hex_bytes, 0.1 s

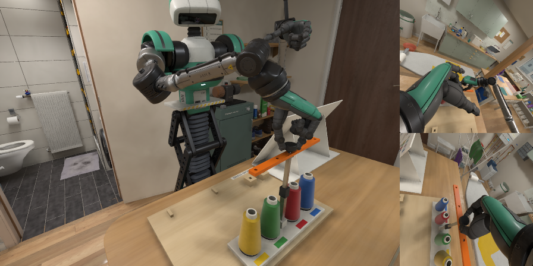R 206 193 404, 0 100 0, 100 0 3, 12, tips 15 27 124, 15 63 126, 6 45 63, -10 43 56, -22 42 50. L 252 -54 614, -72 33 -61, -65 -4 75, 72, tips 15 12 123, 15 -106 124, 6 -44 74, -10 -40 66, -22 -39 60. Base. Camera 464, -2 36 93, 100 5 0

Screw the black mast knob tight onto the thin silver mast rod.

800800800800800800FFF80080080080080080080080080080080080080080080076A77A8CE75D78C835407800800800800800800800800800800800800800800800800800800
